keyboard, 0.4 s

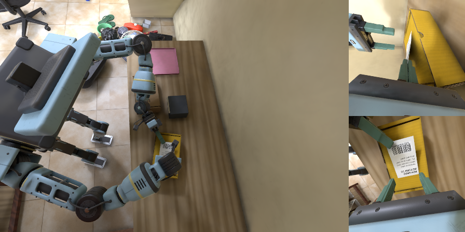R 71 887 116, 1 99 17, 100 0 -10, 64. L 53 921 221, 55 24 -80, 3 95 30, 0. Base. Camera 1022, 11 92 37, 99 -12 0

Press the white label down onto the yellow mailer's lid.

R> d1 f6 w4 L> a1 f13 w4
